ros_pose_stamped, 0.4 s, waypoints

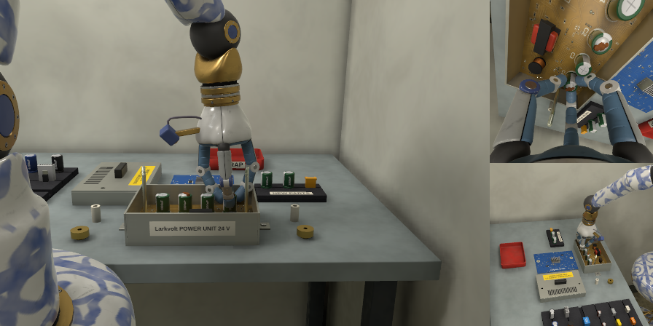R 463 -90 43, 2 -9 -100, 96 27 0, 16, tips 0 -17 146, 13 8 146, -15 8 146. Base. Camera -151 -278 274, 93 25 -26, 26 -97 2
pose: {position: {x: 0.4635, y: -0.0904, z: 0.0434}, orientation: {x: 0.601, y: 0.798, z: -0.028, w: 0.035}}
gripper: {position: 0.0164}
thumb: {thumb_x: 0.0000, thumb_y: -0.0166, thumb_z: 0.1461}
index: {index_x: 0.0133, index_y: 0.0077, index_z: 0.1463}
middle: {middle_x: -0.0145, middle_y: 0.0082, middle_z: 0.1465}
base: {forward: 0.0000, left: 0.0000, turn_left: 0.000}

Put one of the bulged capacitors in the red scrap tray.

pose: {position: {x: 0.4634, y: -0.0903, z: 0.0576}, orientation: {x: 0.601, y: 0.798, z: -0.028, w: 0.035}}
gripper: {position: 0.0008}
thumb: {thumb_x: 0.0000, thumb_y: 0.0020, thumb_z: 0.1367}
index: {index_x: -0.0079, index_y: -0.0046, index_z: 0.1312}
middle: {middle_x: 0.0093, middle_y: -0.0050, middle_z: 0.1309}
base: {forward: -0.0001, left: 0.0000, turn_left: 0.000}
